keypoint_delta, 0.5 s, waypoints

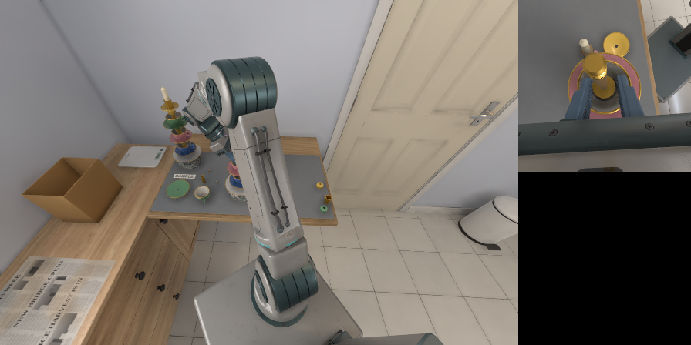R -80 506 536, 54 84 -9, -12 -2 -99, 29. Base. Head -31 48. Camera 1553, 0 74 67, 100 0 0

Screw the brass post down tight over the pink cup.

R502505508501498465496499501 E501500
